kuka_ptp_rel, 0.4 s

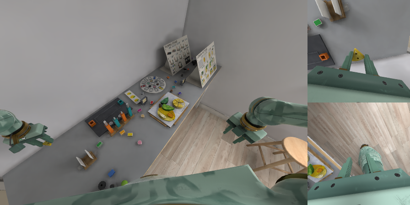R joints 48 97 -74 135 94 -79 -44, 248 -398 192, 0 -1 -100, -94 -34 1, 42. L joints 88 81 -113 98 105 -73 55, 362 497 148, 0 0 -100, -29 96 1, 34. Torso joints 432. Base. Head -8 50. Camera 113 -11 665, 64 -9 -77, -14 -99 0

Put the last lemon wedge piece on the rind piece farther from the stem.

R: PTP_REL {A1 -0.02, A2 -0.01, A3 -0.03, A4 -0.03, A5 -0.05, A6 0.05, A7 -0.02}
L: PTP_REL {A1 -1.40, A2 -3.19, A3 0.15, A4 16.25, A5 -8.29, A6 -2.37, A7 -10.24}
L: GRIP(20.7)
